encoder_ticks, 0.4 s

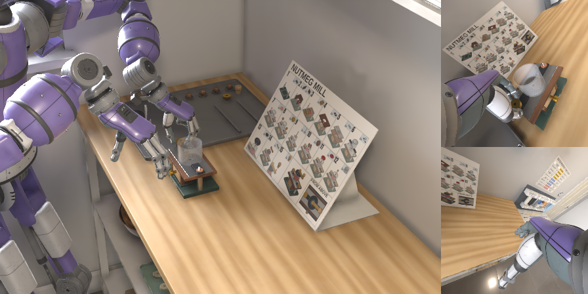R joints 89 50 -61 124 -122 96 -116, 457 -154 316, 0 0 -100, 100 0 0, 96, tips 15 -12 123, 21 106 124, 4 106 125, -13 107 122. L joints 80 79 -105 135 18 -66 96, 347 285 91, 0 0 -100, -96 -27 0, 22, tips 16 -28 124, 24 -64 125, 6 -66 125, -10 -42 57. Torso joints 516. Base. Camera 1050 -1219 1120, -31 79 -54, 93 36 0
3060,2621,1354,3457,655,3135,723,96,15,-12,123,21,106,124,4,106,125,-13,107,122,2956,2945,852,3585,2250,1301,3135,22,16,-28,124,24,-64,125,6,-66,125,-10,-42,57,516,0,0,2048

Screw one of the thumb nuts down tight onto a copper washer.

3058,2621,1352,3456,654,3133,723,96,15,-12,123,21,106,124,4,106,125,-13,107,122,2929,2738,939,3513,2463,867,3625,23,15,-28,124,24,-67,125,7,-64,126,-10,-40,66,517,0,0,2048
